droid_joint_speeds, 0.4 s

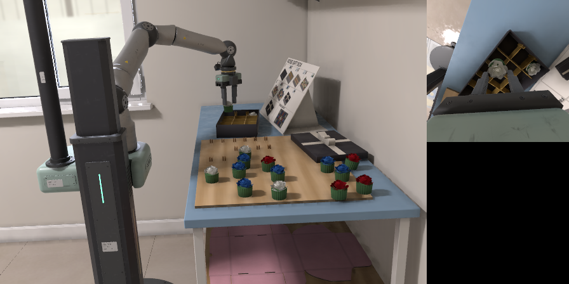R joints 10 55 -58 77 47 73 73, 498 -407 115, 0 1 -100, 59 -81 -1, 42. Torso joints 474. Camera -1297 -344 475, 96 1 -29, -1 -100 -6

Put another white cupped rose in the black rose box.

[0.11, 0.21, 0.05, -0.52, 0.06, 0.19, 0.27, 0.63, 0.000]
